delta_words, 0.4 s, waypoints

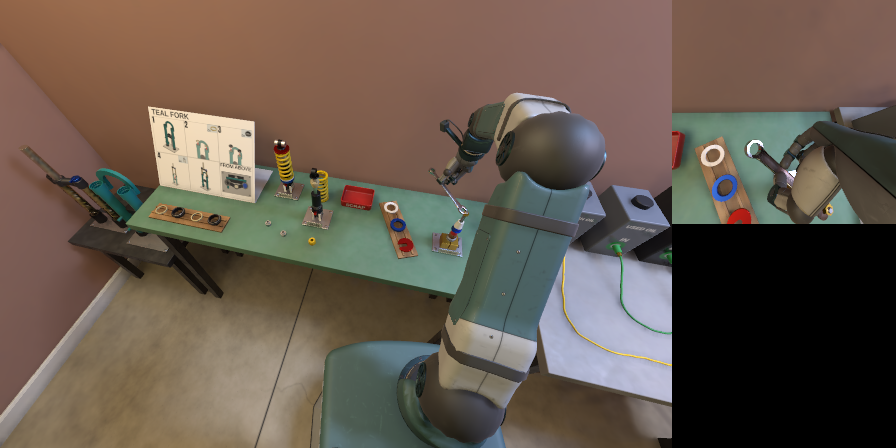R 324 591 589, -48 86 -19, 71 51 48, 1, tips 18 34 107, 19 55 108, 7 45 63. Base. Camera 798, 0 80 60, 100 0 0

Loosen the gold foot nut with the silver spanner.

R right 6 down 4 near 6 tipaway 0 close 1t500508495i500495498m500500501 B500500500
